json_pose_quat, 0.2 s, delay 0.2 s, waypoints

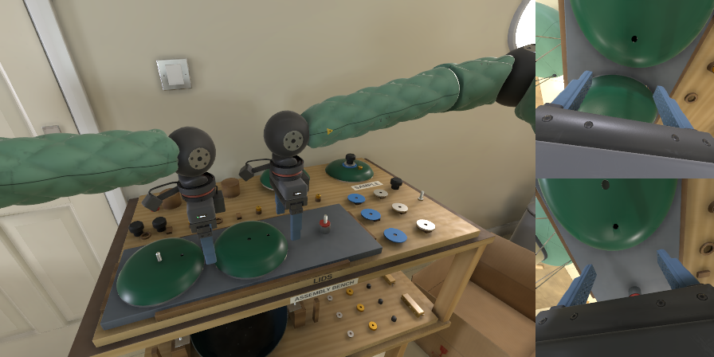R 611 30 97, 0 0 -100, 100 0 0, 90. L 612 211 89, 0 0 -100, 100 0 0, 90. Base. Camera 182 187 455, 85 -23 -47, -28 -96 -4
{"right": {"position": [0.611, 0.030, 0.097], "rotation": [0.000, -0.708, -0.706, 0.002], "gripper": 0.090}, "left": {"position": [0.612, 0.211, 0.089], "rotation": [0.001, -0.707, -0.707, -0.001], "gripper": 0.090}, "base": [0.000, 0.000, 0.000]}

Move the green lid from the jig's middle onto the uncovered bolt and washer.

{"right": {"position": [0.611, 0.034, 0.089], "rotation": [0.002, -0.713, -0.701, -0.001]}, "left": {"position": [0.611, 0.210, 0.089], "rotation": [-0.001, -0.708, -0.706, 0.001]}}
